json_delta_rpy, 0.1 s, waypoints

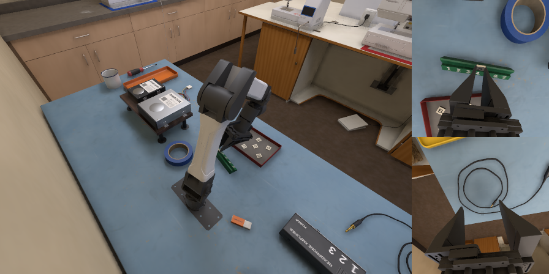R 398 -296 917, -5 2 -100, 1 100 2, 75. L 254 382 855, -43 9 -90, 20 98 1, 17. Camera -108 59 1444, 45 50 -74, 75 -66 0

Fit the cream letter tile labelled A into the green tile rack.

{"left": {"position": {"x": 2.6, "y": -0.7, "z": -22.6}, "rotation": {"roll": 0.7, "pitch": 1.5, "yaw": -0.4}, "grip": 0.21}}
